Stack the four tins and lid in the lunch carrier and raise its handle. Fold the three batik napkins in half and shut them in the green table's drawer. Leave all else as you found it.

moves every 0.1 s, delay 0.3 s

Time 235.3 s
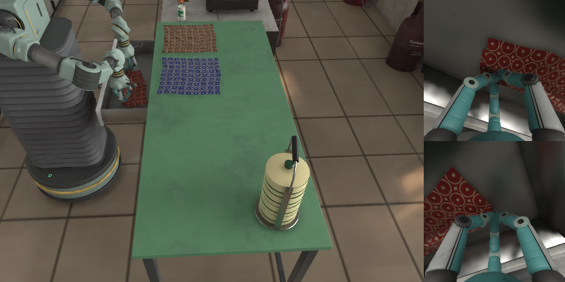C547 R391777573500600496417498444000t500491645i503502643m493505643e383693511 L386777641500600504590502456006t500514645i499500643m486491644e356703701

R490513499 L491514499
R493510499 L493510499
R495508499 L495507499
L496504500
hold
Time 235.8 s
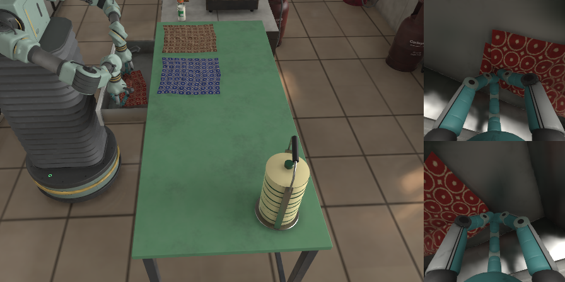C547 R387784573500600496417498444000t500491645i503502643m493505643e381698511 L382784641500600504590502456006t500514645i499500643m486491644e354707700

R498499500
hold
hold
R499499500
Rt500505497i495497496m506496496 Lt500493497i495503496m507504497
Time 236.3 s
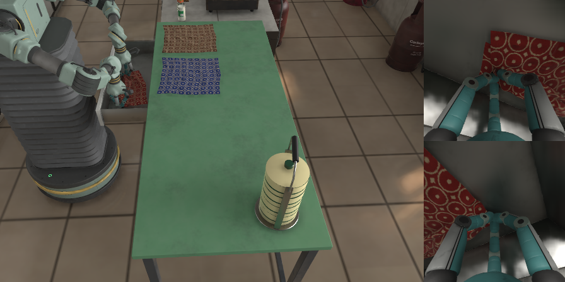C547 R386785573500600496417498444000t500491645i503502643m493505643e381699511 L381785641500600504590502456006t500514645i499500643m486491644e354708700

R500499500t500495500i505503500m497501500 L500498500t500503499i508496501m499500500
Rt500485502i516510503m487507503 Lt500514501i523487503m490495502
R500498500t500482502i519512503m484509503 Lt500517501i528484503m487493502
Rm486508503 Li523487503m488493502
Li512493501
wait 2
